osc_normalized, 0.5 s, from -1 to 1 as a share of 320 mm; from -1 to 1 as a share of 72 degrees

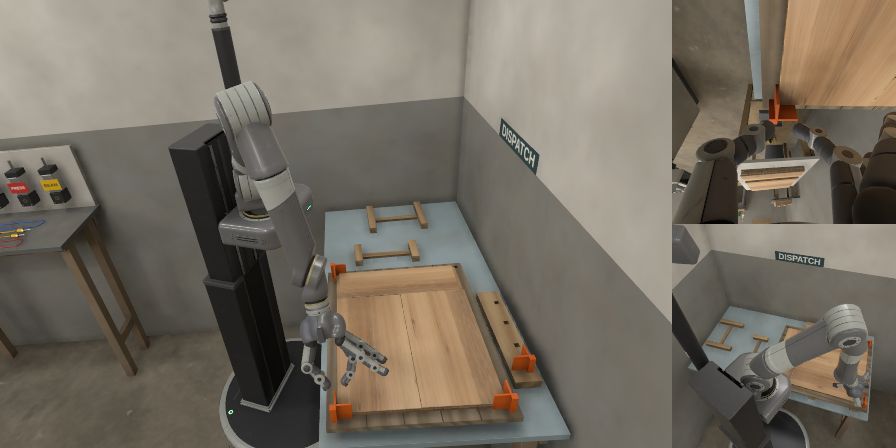R 400 -354 157, 28 -36 -89, 90 41 12, 24, tips 0 -24 176, 30 125 157, 0 22 178, -30 122 159. Base. Camera 711 -969 1041, -33 78 -53, 94 34 -9

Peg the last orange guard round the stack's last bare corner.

[0.332, 0.195, 0.045, -0.002, 0.007, 0.318, 0.69, 0.000, 0.000, 0.000, 0.000, 0.000, 0.000, 0.000, 0.000, 0.000, 0.000, 0.000, 0.000, 0.000, 0.000, 0.000]
